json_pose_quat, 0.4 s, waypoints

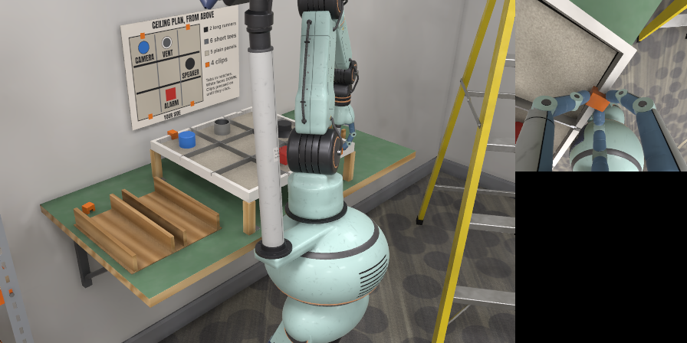R 148 -316 150, -2 -1 -100, -100 -3 2, 28, tips 0 -27 145, 18 7 147, -18 7 147. Base. Camera -815 957 891, 64 -61 -47, -69 -73 0
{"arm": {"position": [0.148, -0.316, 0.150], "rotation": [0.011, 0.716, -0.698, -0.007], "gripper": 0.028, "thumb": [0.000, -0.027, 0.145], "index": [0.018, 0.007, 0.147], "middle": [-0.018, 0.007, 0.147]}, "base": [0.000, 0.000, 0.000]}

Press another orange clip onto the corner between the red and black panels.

{"arm": {"position": [0.148, -0.316, 0.160], "rotation": [0.010, 0.716, -0.698, -0.007], "gripper": 0.061, "thumb": [0.000, -0.041, 0.146], "index": [0.034, 0.019, 0.146], "middle": [-0.032, 0.017, 0.146]}}
